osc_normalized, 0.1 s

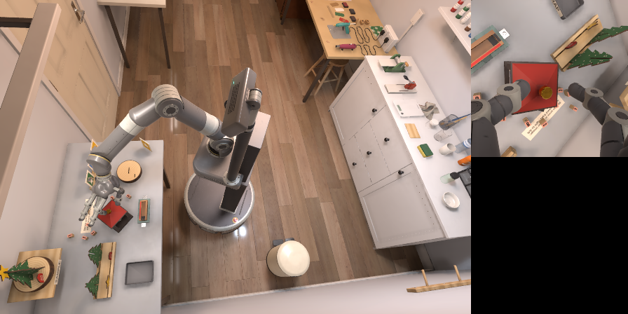R 445 485 231, -16 50 -85, 28 85 45, 52, tips 0 -39 176, 30 124 157, 0 36 178, -30 124 157. Base. Camera -83 646 1477, 3 -45 -89, -95 -30 12

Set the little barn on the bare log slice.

[-0.022, 0.099, -0.020, -0.050, -0.075, 0.073, 0.31, 0.000, 0.000, 0.000, 0.000, 0.000, 0.000, 0.000, 0.000, 0.000, 0.000, 0.000, 0.000, 0.000, 0.000, 0.000]
